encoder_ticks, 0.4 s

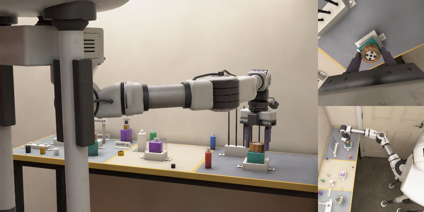R joints 45 92 -90 65 -88 91 16, 869 -141 81, 0 -1 -100, 7 -100 1, 57. Torso joints 640. Base. Camera -406 -859 422, 73 67 -14, 68 -74 0
2559,3098,1027,2786,1044,3089,2227,57,640,0,0,2048

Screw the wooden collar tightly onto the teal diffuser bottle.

2560,3095,1035,2786,1039,3093,1632,57,639,0,0,2048
